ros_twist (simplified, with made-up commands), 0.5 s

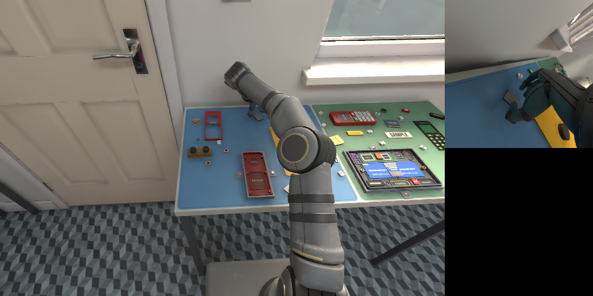R 636 -13 814, 0 0 -100, 39 -92 0, 20, tips 14 17 90, 14 62 91, 5 37 63. Base. Head -3 48. Camera 19 155 1326, 67 -4 -74, -5 -100 0

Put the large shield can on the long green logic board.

twist: {linear: {x: 0.002, y: 0.000, z: -0.021}, angular: {x: 0.00, y: 0.00, z: 0.00}}
gripper: {position: 0.020}
thumb: {thumb_x: 0.000, thumb_y: 0.000, thumb_z: 0.000}
index: {index_x: 0.000, index_y: 0.000, index_z: 0.000}
middle: {middle_x: 0.000, middle_y: 0.000, middle_z: 0.000}
cmd_vel: {linear: {x: 0.000, y: 0.000}, angular: {z: 0.000}}
head: {pan: 0.00, tilt: 0.00}
